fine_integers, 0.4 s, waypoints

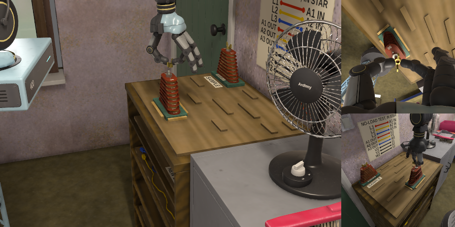R 533 363 183, 6 0 -100, 90 -42 6, 11, tips 0 -19 158, 30 95 176, 0 15 160, -30 94 176. Camera 443 -1026 642, 6 90 -42, 100 -7 -1
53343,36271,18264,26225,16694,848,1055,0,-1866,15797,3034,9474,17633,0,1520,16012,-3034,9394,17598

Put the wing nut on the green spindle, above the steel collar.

52804,35895,17544,26162,16776,762,0,0,-1374,15499,3034,9437,17649,0,713,15600,-3034,9406,17589
